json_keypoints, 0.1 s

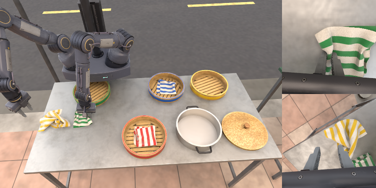R 442 -369 933, -1 0 -100, -90 45 0, 39. L 382 -68 755, -1 -9 -100, -1 -100 9, 11. Base. Camera 1113 254 1796, -65 3 -76, 7 100 -2
{"right": {"points": [442.7, -368.4, 1052.7, 468.4, -382.0, 932.6, 415.4, -355.7, 932.8]}, "left": {"points": [382.4, -57.8, 874.4, 381.7, -83.4, 756.1, 381.9, -52.6, 753.5]}, "base": [0.0, 0.0, 0.000]}

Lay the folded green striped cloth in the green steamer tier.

{"right": {"points": [442.6, -368.4, 1052.5, 468.3, -382.0, 932.4, 415.3, -355.6, 932.6]}, "left": {"points": [382.0, -59.3, 871.7, 381.2, -82.3, 753.2, 381.3, -56.4, 751.1]}, "base": [-0.2, 0.1, 0.000]}
